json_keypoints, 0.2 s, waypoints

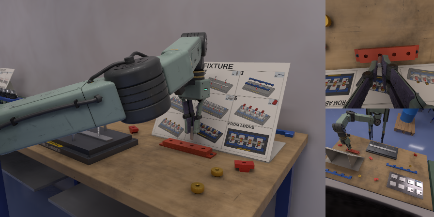R 742 -276 936, 0 0 -100, 26 97 0, 9. Base. Camera 32 -540 1164, 87 45 -22, 46 -89 -2
{"arm": {"points": [742.2, -276.1, 1056.2, 738.8, -290.3, 936.3, 746.2, -262.6, 936.2]}, "base": [0.0, 0.0, 0.000]}

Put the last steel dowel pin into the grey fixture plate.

{"arm": {"points": [742.3, -275.9, 1078.2, 739.9, -286.1, 958.3, 745.0, -266.8, 958.2]}}
